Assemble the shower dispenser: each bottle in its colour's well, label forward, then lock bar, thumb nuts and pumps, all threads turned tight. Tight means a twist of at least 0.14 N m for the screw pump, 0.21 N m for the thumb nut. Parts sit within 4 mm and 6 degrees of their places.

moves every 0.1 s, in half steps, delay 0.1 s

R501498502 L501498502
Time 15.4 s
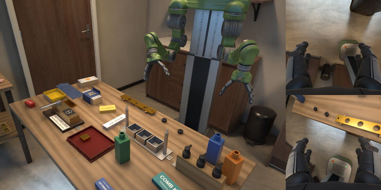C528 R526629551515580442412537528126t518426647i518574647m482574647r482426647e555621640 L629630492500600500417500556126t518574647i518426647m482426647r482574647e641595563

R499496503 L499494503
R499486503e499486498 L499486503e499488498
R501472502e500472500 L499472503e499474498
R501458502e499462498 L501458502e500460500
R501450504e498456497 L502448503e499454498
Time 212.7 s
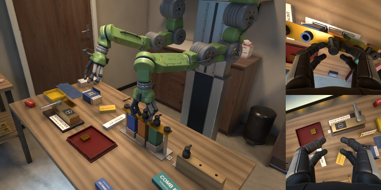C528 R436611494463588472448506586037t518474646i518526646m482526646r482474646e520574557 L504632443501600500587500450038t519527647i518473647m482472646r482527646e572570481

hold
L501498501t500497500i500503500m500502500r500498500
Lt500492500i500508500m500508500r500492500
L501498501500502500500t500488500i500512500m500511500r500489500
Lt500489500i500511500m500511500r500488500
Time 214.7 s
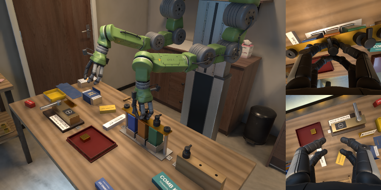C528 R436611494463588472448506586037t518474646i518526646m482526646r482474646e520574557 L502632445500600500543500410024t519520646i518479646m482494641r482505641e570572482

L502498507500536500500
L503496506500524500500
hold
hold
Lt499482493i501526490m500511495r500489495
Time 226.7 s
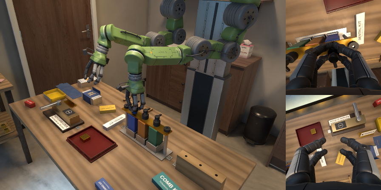C528 R436611494463588472448506586037t518474646i518526646m482526646r482474646e520574557 L494630459500600500447500585000t519505645i518493645m482488645r482512646e566564487

Lm500517492r500482492
L501502501500510500500
L501502501500524500500
L504502501500548500500t499490495i500517492
L504502501500572500500
L504502501500596500500
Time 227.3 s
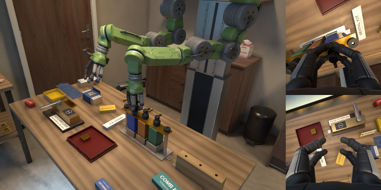C528 R436611494463588472448506586037t518474646i518526646m482526646r482474646e520574557 L494631459500600500478500598000t519505645i518493645m482489645r482512645e566566487

L504502501500610500500
L504502501500618500500
L503502500500620500500
L504502499500618500500
L504502499500618500500m500517493
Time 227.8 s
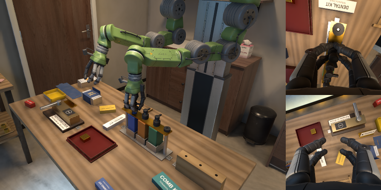C528 R436611494463588472448506586037t518474646i518526646m482526646r482474646e520574557 L494631459500600500567500574000t520505645i518493645m482489645r482512645e566569487

L504502499500620500500
L504502499500620500500
L504502499500620500500
L504502499500620500500
L504502499500620500500
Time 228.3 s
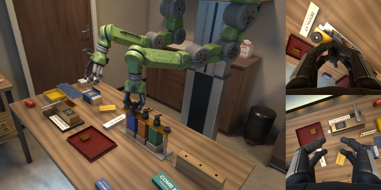C528 R436611494463588472448506586037t518474646i518526646m482526646r482474646e520574557 L494631459500600500596501473000t520505645i518493645m482489645r482512645e566573487

L504500499500618500500r500482492
L503500500500618500500
L501500499500620500500
L501500499500620500500
L503500500500618500500
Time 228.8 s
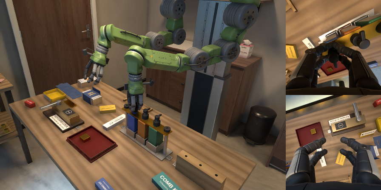C528 R436611494463588472448506585037t518474646i518526646m482526646r482474646e520574557 L494631459500600501508501400000t520505645i518493645m482489645r482512645e566578486

L503500500500618500500t499489495i500517491
L501500501499618501500
L501500501499618501500
L501500501500618500500i500518491m500517492r500481492
L501500501500618500500
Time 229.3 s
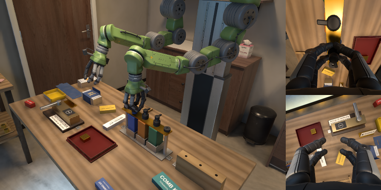C528 R436611494463588472448506585037t518474646i518526646m482526646r482474646e520574557 L494631459500600500421500439000t520504645i518493645m482489645r482512645e565581487

L501500501500616500500
L501500501500598500500
L503500500500572500500
L504500501499540501500
L504498501499514501500
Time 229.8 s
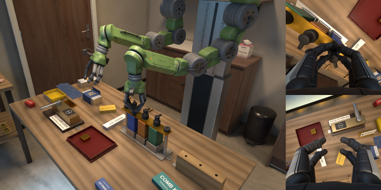C528 R436611494463588472448506586037t518474646i518526646m482526646r482474646e520574557 L494631459500600500402501521000t520504645i518493645m482489645r482512646e565584486

Lt499491496i500515493m500514494r500484494e491522494
Lt499493496i500513494m500512495r500486494
Lt499494497i500512495m500511496r500487495
L501500501500498500500t499499498i500506497m500506497r500492497
L501500501500496500500t499510501i500494500m500496500r500502500
L503500500500492500500t499516501i500486501m500490501r500508501
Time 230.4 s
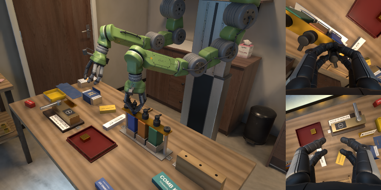C528 R436611494463588472448506586037t518474646i518526646m482526646r482474646e520574557 L494631459500600499403500522000t520505645i518493646m482488646r482513646e565585487

L503500500500484500500t499517501i500484501m500489501r500509500
L503498500500464500500t499511501i500486501m500490501r500509501
L503498500500442500500t499504500i500495500m500496500r500504500
L503498500500416500500t499500500r500501500
L503498500500398500500t500499500i500502500m500501500
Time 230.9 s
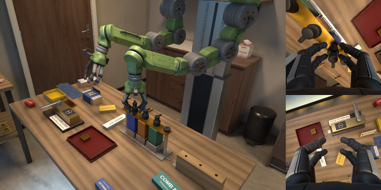C528 R436611494463588472448506586037t518474646i518526646m482526646r482474646e520574557 L494631459500600500401500488030t518523646i518476646m482477646r482523647e565584487

L503498500500390500500
L503498500500390500500
L504498501500390500500
L503498500500390500500
L501498501500388500500
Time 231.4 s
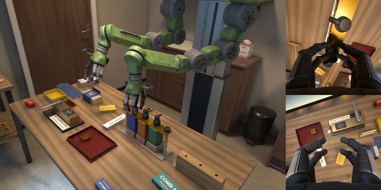C528 R436611494463588472448506586037t518474646i518526646m482526646r482474646e520574557 L494631459501600500459500409028t518522647i518478646m482478647r482522647e566579487

L503500500500388500500
L504500501500390500500e500490500
L503498500500390500500
L501498501500390500500
L503498500500390500500
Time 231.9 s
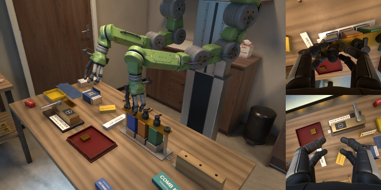C528 R436611494463588472448506586037t518474646i518526646m482526646r482474646e520574557 L494631459500600500558500419028t518522647i518478646m482478647r482522646e566575487

L503498500500390500500
L503498500500388500500
L504498501500388500500
L504498501500392500500
L503500500500408500500
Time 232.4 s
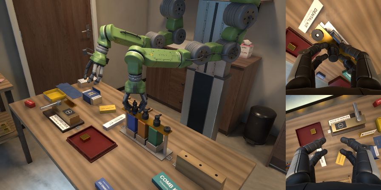C528 R436611494463588472448506586037t518474646i518526646m482526646r482474646e520574557 L494631459500600500600500509028t518522647i518478646m482478647r482522646e567570487

L501498501500430500500
L503498500499460501500
L503498500499486501500
hold
hold
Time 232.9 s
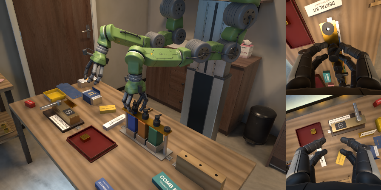C528 R436611494463588472448506586037t518474646i518526646m482526646r482474646e520574557 L494631459500600500586500550028t518522647i518478646m482478647r482522646e567568487

Lt500495500i500505500m500505500r500495500
hold
L501498501500502500500t500495500i500505500m500505500r500495500
Lt500495500i500505500m500505500r500495500
L503500500500502500500t500495500i500505500m500505500r500495500
L504500501500504500500t500495500i500505500m500505500r500495500
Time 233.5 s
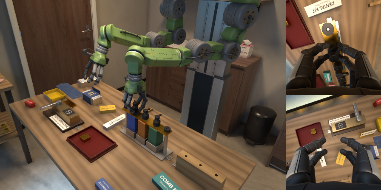C528 R436611494463588472448506586037t518474646i518526646m482526646r482474646e520574557 L494631459500600500587500549014t518515647i518485647m482484647r482516647e567568487

L503498500500506500500t500495500i500505500m500505500r500495500
L503498500500510500500t500501500i500500499m500505500r500499500
L503500500500526500500t500495498i500508497m500507497r500493497
L503500500500546500500t500490495i500515493m500513493r500486493
L503498500501576501500m500511494
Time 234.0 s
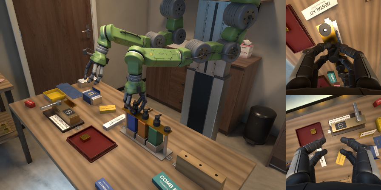C528 R436611494463588472448506586037t518474646i518526646m482526646r482474646e520574557 L494631459500600500595500530005t519511646i518489646m482490646r482511646e567568487

L503498500501600501500t500491496m500511495r500487495
L503498500500610500500
L503496500499610501500t499491496i500514494m500512495r500487495
L504496501499612501500t499490495i500516493m500514494r500485493
L503496500500612500500t499489495i500517492m500516492r500484492
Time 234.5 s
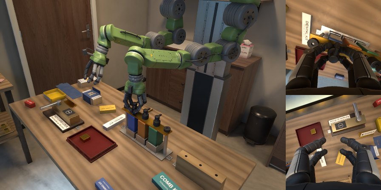C528 R436611494463588472448506586037t518474646i518526646m482526646r482474646e520574557 L494632459500600500584500445004t519509645i518490645m482491645r482510645e567572487

L503496500500612500500
L503496500500612500500
L503496500500612500500
L503496500500612500500
L503496500500612500500
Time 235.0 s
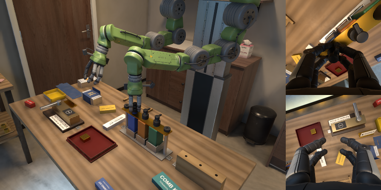C528 R436611494463588472448506586037t518474646i518526646m482526646r482474646e520574557 L494632459501600501483501401003t519509645i518490645m482491645r482509645e566576487

L503496500499612501500
L503496500499610501500
L503496500500612500500
L503496500500612500500
L503496500500608500500
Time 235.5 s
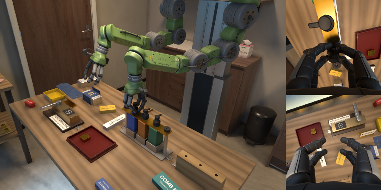C528 R436611494463588472448506586037t518474646i518526646m482526646r482474646e520574557 L494632459501600500410501456003t519509645i518490645m482491645r482509645e566580487

L503496500500592500500
L503496500500572500500
L503496500501540501500
L503496500501514501500t499494497i500511495m500510496r500490496
hold
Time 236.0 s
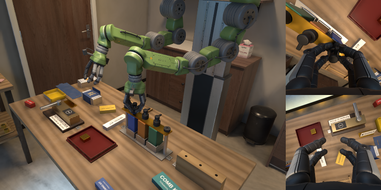C528 R436611494463588472448506586037t518474646i518526646m482526646r482474646e520574557 L494632459500600500402500518003t519509645i518490645m482491645r482509645e565582487

hold
Lm500510495
L503496500499498501500t499498498i500506497m500505497r500495497
L503496500499496501500t499506500i500496500m500495500r500505500
L503496500500494500500t499511501i500489501m500488501r500511501
L503496500500486500500t499511501i500488501m500487501r500512501
